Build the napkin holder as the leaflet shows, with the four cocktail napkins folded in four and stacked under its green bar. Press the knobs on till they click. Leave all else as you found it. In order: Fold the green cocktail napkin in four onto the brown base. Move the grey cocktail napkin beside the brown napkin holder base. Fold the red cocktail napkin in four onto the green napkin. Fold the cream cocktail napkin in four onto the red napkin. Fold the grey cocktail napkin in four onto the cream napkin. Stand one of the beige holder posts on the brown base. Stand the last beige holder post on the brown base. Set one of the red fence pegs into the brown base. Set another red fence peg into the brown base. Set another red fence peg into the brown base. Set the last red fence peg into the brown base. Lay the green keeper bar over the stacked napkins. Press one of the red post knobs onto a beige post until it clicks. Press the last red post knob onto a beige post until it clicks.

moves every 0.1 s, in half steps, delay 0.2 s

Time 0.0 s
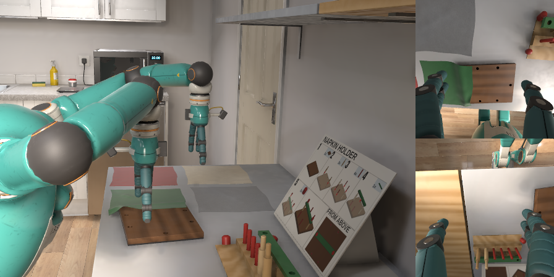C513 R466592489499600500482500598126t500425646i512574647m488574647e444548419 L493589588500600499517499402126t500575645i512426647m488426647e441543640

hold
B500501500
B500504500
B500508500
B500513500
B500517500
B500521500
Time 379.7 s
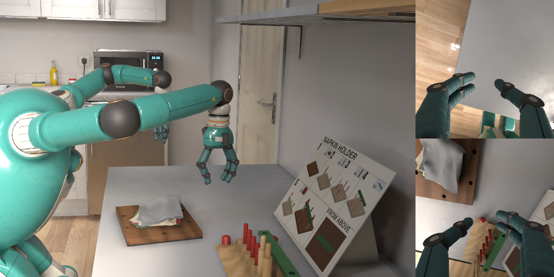C513 R509600562500600500589500546040t500470646i512528647m488528647e449552519 L455606710500600500542500409034t500526646i512475647m488475646e393548751

R547502469498536499500
R544500472498534499500
R528500483500520500500
hold
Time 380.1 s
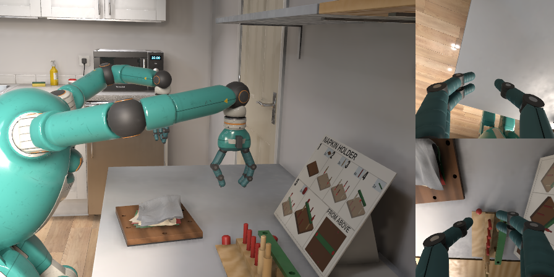C513 R518600556500600500597500524040t500470646i512528647m488528647e452553522 L455606710500600500542500409034t500526646i512475647m488475646e393548751

hold
R500498500499500498500
hold
R500500500
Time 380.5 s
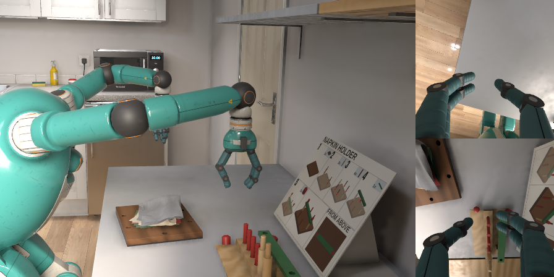C513 R521600555500600500598500518040t500470646i512528647m488528647e453553525 L455606710500600500542500409034t500526646i512475647m488475646e393548751

B500497500
B500493500
B500487500
B500482500
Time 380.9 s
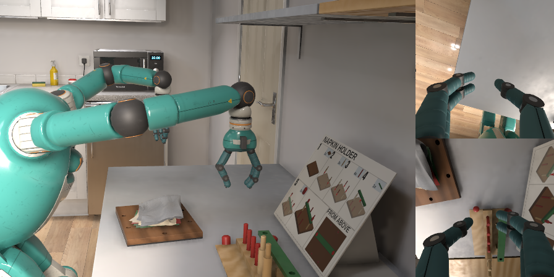C513 R521600555500600500598500518040t500470646i512528647m488528647e453553524 L455606709500600500542500409034t500526646i512475647m488475646e393548751

B500477501
B500473501
B500469501
B500467500
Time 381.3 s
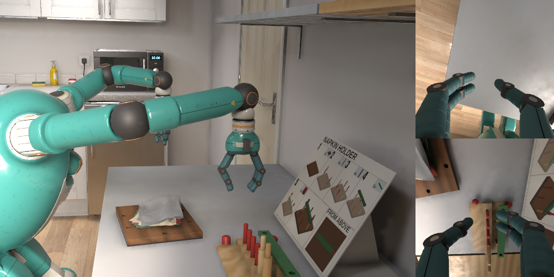C513 R522600546500600500598500518040t500470646i512528647m488528647e455553517 L456606701500600500543500410034t500526646i512475647m488475646e395548744

B500465500
B500464501
B500463501
B500464501
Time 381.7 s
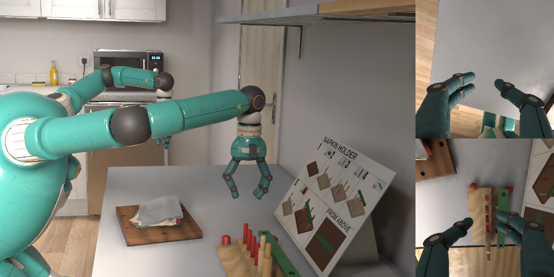C513 R526600530500600500598500518040t500470646i512528647m488528647e458553500 L459606685500600500543500410034t500526646i512475647m488475646e397548726

B500465501
B500467501
B500470500
B500473500
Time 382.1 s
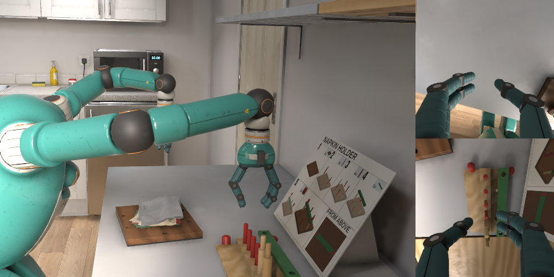C513 R528600517500600500598500518040t500470646i512528647m488528647e460553488 L461606672500600500543500410034t500526646i512475647m488475646e399548714

B500477500
B500482501
B500487500
B500493500
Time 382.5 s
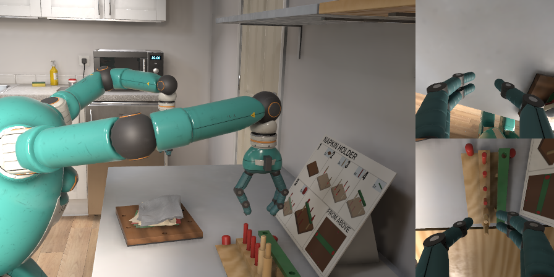C513 R530600506500600500598500518040t500470646i512528647m488528647e463553476 L463606661500600500543500410034t500526646i512475647m488475646e401548703

hold
hold
hold
hold
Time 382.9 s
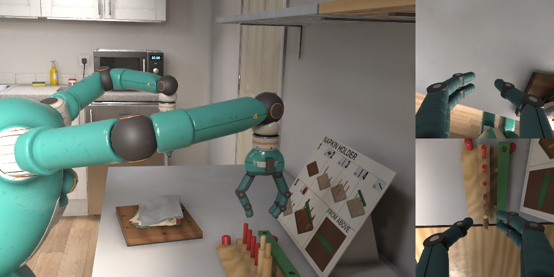C513 R531600504500600500598500518040t500470646i512528647m488528647e463553473 L464606659500600500543500410034t500526646i512475647m488475646e402548699

hold
R503516491t500502500i500499500m500499500
R505532482t500506498i500495499m500495499
R506540477t500503500i500497500m500497500
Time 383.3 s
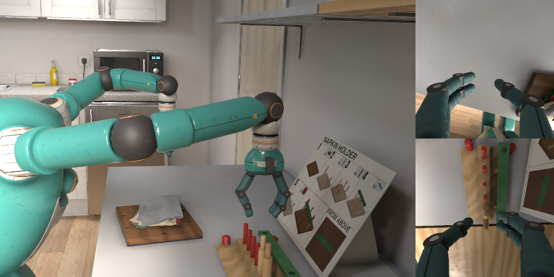C513 R531600504500600500598500519040t500471646i512528647m488528647e463553473 L464606659500600500543500410034t500526646i512475647m488475646e402548699

R506540479500502500500t500506499i500495499m500495499
R505544488t500499500i500500501m500499500
R501550496t500499500i500501500
R500552500m500501500
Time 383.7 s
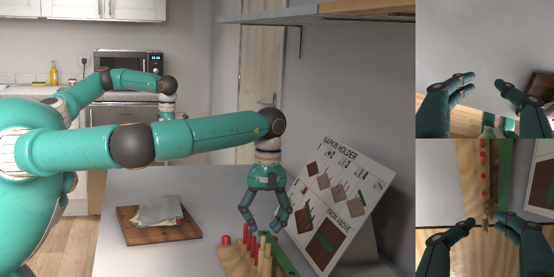C513 R532610499500600500598500517030t500476645i512523646m488524646e463558471 L464606659500600500543500410034t500526646i512475647m488475646e402548699

R500548500
R498538501
R500526500
R500520500
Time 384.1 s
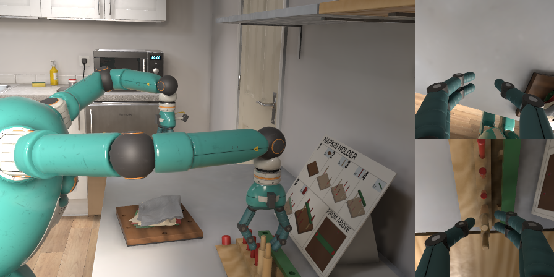C513 R532620499500600500598500517033t500474645i512525646m488525646e463562470 L464606659500600500543500410034t500526646i512475647m488475646e402548699

R501518502
hold
R500504500
R500500500
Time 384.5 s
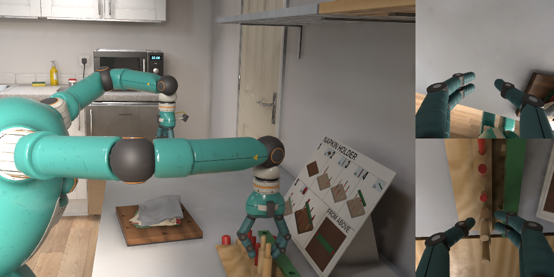C513 R532624499500600500598500517033t500474645i512525646m488525646e463563469 L464606659500600500543500410034t500526646i512475647m488475646e402548699

hold
Rt500503500i500496500m500497500
Rt500504500i500495500m500496500
R499500502t500504500m500496500
Rt500504500i500495500m500496500
Rt500504500i500495500m500496500
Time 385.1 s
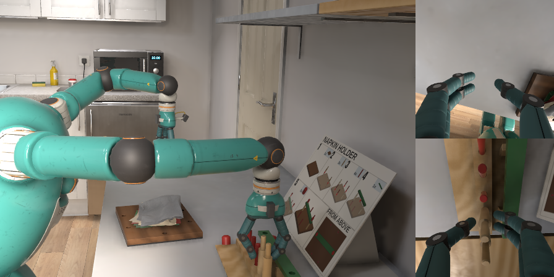C513 R532624499500600500598500517027t500477645i512522646m488522646e463564469 L464606659500600500543500410034t500526646i512475647m488475646e402548699

Rt500504500i500495500m500496500
Rt500504500i500495500m500496500
Rt500504500i500495500m500496500
Rt500504500i500495500m500496500
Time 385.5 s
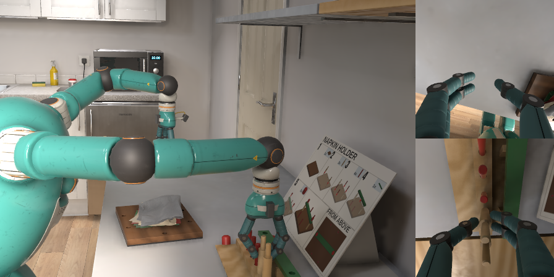C513 R532624500500600500598500517019t500481645i512517647m488518646e463564469 L464606659500600500543500410034t500526646i512475647m488475646e402548699

Rt500499500i500500499m500496500
Ri500500499m500496500
Rm500495500
Rt500507498i500495499m500497499
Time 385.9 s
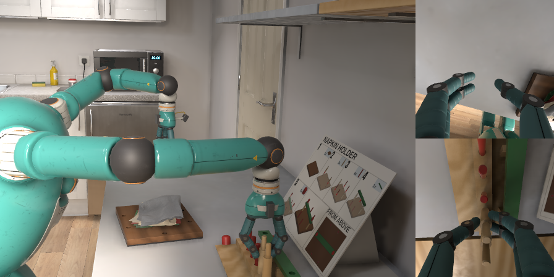C513 R532624500500600500598500517013t500484646i512514647m488514646e463564469 L464606659500600500543500410034t500526646i512475647m488475646e402548699

R500498500t500516494i500489496m500492496
R500492500t500517493i500487496m500491496
R500484500t500518492i500485494m500489495e501486502
R500482500t500520490i500482492m500488494
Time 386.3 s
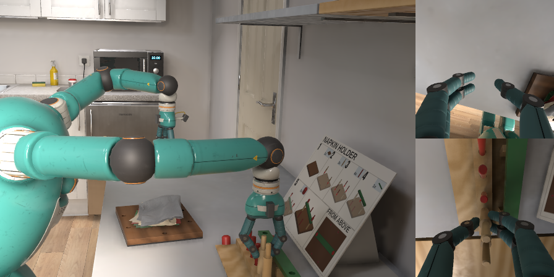C513 R532624500500600500598500517010t500485645i512514646m488510646e463564469 L464606659500600500543500410034t500526646i512475647m488475646e402548699

R500482500
R500482500t500519491i500481492
R502478499
R500464500
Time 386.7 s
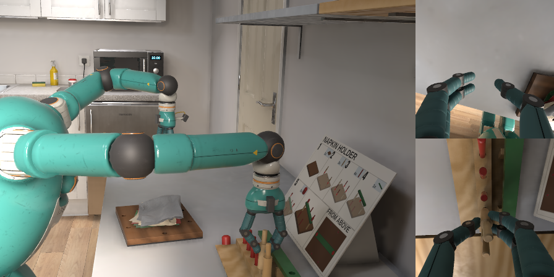C513 R532620500500600500598500517008t500487644i512514646m488509645e463561470 L464606659500600500543500410034t500526646i512475647m488475646e402548699

R500446500
R500438500
R500444500
R500466500
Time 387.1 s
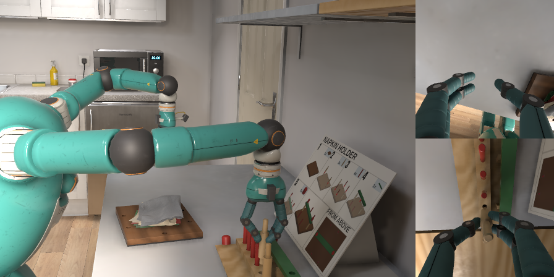C513 R532613500500600500598500517008t500487644i512514646m488509645e463559470 L464606659500600500543500410034t500526646i512475647m488475646e402548699

R500488500
hold
hold
R484488524
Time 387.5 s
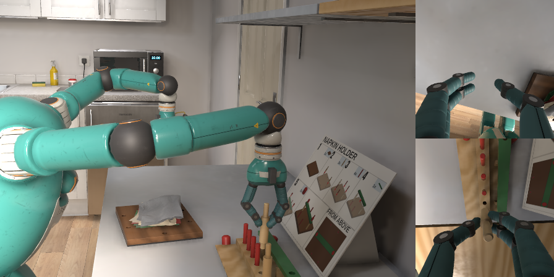C513 R532605500500600500598500518008t500487644i512514646m488509645e463556471 L464606659500600500543500410034t500526646i512475647m488475646e402548699

R466476548
R455472559e489482493
R453478560i500480491m500489496e493478498
R450484565
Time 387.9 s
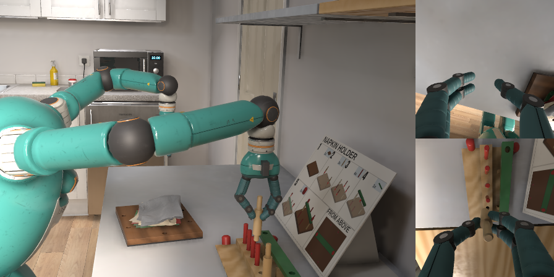C513 R526601508500600500598500518008t500487644i512514646m488509645e462554470 L464606659500600500543500410034t500526646i512475647m488475646e402548699

R448490572
R444496577
R442498580
R442500580
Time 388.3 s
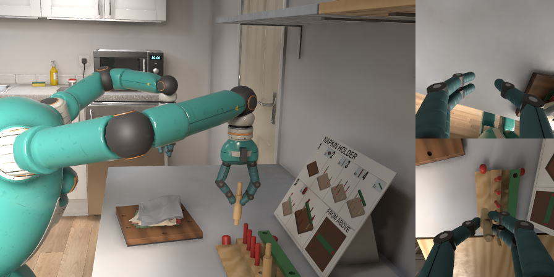C513 R516599521500600500598500517008t500487644i512514646m488510646e461551471 L464606659500600500543500410034t500526646i512475647m488475646e402548699

R442500578e509488522
R440500578
R442498580
R442500580502500501500
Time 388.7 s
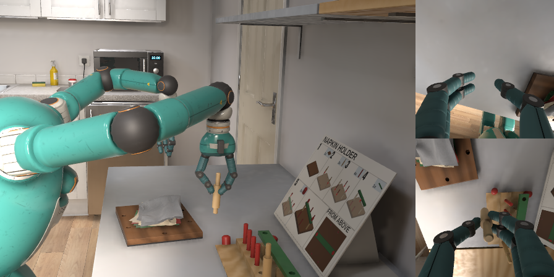C513 R504599538500600499598500517008t500487644i512514646m488510646e463550475 L464606659500600500543500410034t500526646i512475647m488475646e402548699

R442500580
R440500580e515486550
R440500580
R442500578
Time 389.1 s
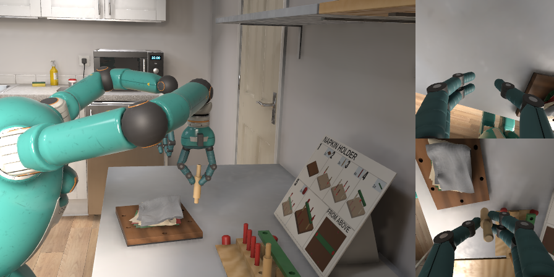C513 R489599557500600500598500517008t500487644i512514646m488510646e468547486 L464606658500600500543500410034t500526646i512475647m488475646e402548699

R442500578
R442498580
R442500580
R443502575e502486570
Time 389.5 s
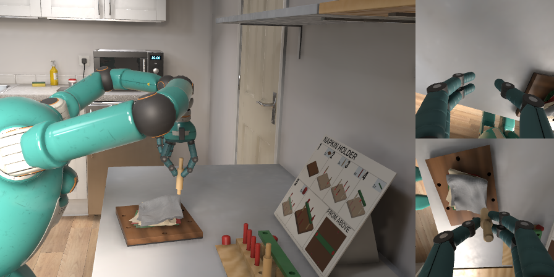C513 R477598574500600500598500517008t500487644i512514646m488510646e471545500 L464606658500600500543500410034t500526646i512475647m488475646e402548699

R446504570
R453510560
R457516552t500518491i500479490
R463520544
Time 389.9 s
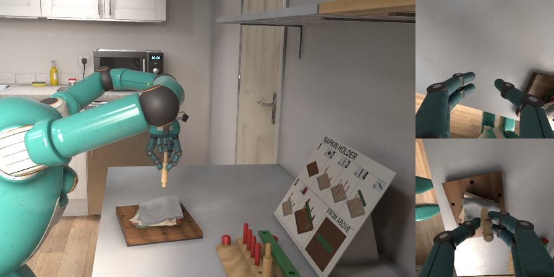C513 R466599588500600499598500517008t500487644i512514646m488510646e471543512 L464606659500600500543500410034t500526646i512475647m488475646e402548699

R466522539
R469524536502498499500
R474528531
R481534520
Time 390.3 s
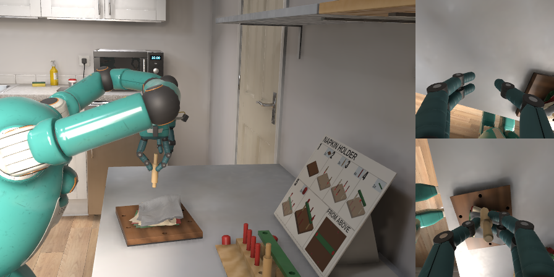C513 R458604599500600500598500518008t500486644i512514646m488509646e471545525 L464606659500600500543500410034t500526646i512475647m488475646e402548699

R489538512
R495542506e503516510
R499542502e504516505
R500526500e502510501
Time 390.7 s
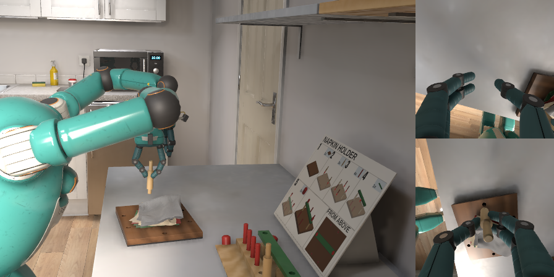C513 R455613602500600500598500518008t500486644i512514646m488509646e471549529 L464606659500600500543500410034t500526646i512475647m488475646e402548699

hold
R500500500
hold
hold
R498504501501500498500
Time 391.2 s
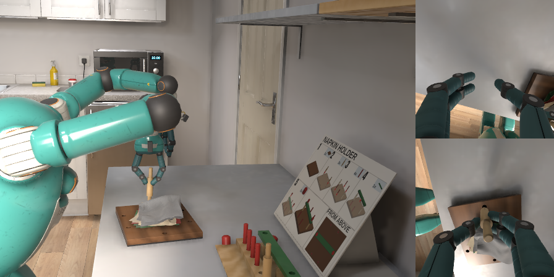C513 R455616602500600500598500518008t500486644i512514646m488509646e471550529 L464606659500600500543500410034t500526646i512475647m488475646e402548699

R496510499502500493500
R496514499502500493500
R496512499502500493500
R498508501
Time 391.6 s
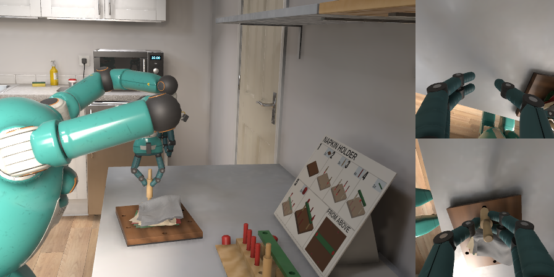C513 R454618602504600501598496518008t500486644i512514646m488509646e471550529 L464606659500600500543500410034t500526646i512475647m488475646e402548699

hold
R500500500
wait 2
R500502500t500517492i500478489m500490496
R500504500
R500506500
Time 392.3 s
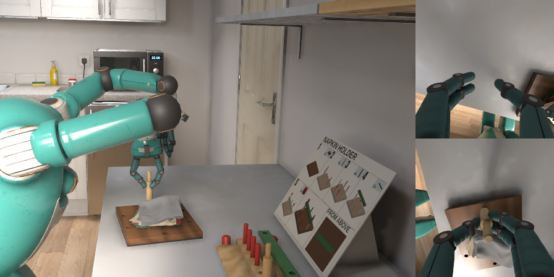C513 R454619602506600502598494518008t500486644i512513646m488509646e471550529 L464606659500600500543500410034t500526646i512475647m488475646e402548699

R500506500
R500506500
R500506500
R500506500
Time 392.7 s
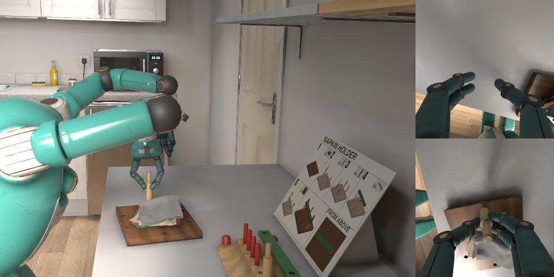C513 R454620602506600502598494518008t500486645i512513646m488509646e472551529 L464606659500600500543500410034t500526646i512475647m488475646e402548699

R500504500
R500502500
hold
hold
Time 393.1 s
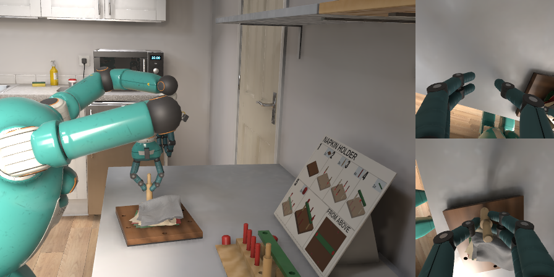C513 R454621602506600502598494518008t500486645i512513646m488509646e472552529 L464606659500600500543500410034t500526646i512475647m488475646e402548699

R500504500
R500506500
R500508500
R500506500
R500506500
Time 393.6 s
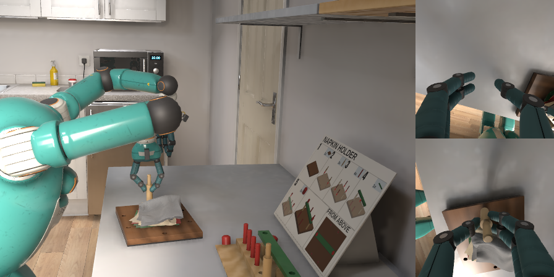C513 R454622602506600502598494518008t500486645i512513646m488509646e472552530 L464606659500600500543500410034t500526646i512475647m488475646e402548699

R500508500
R500508500
R500506500
R500506500
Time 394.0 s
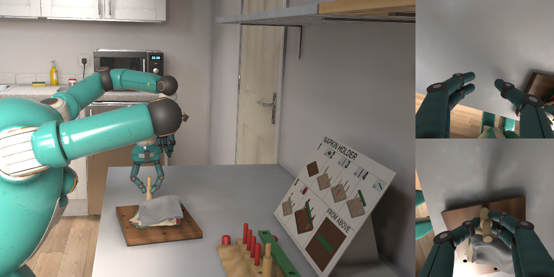C513 R454623602506600502598494518008t500486645i512513646m488509646e472553530 L464606659500600500543500410034t500526646i512475647m488475646e402548699

R500506500
R500504500
Rt500519491i500477488
Rt500522489i500475486m500487494
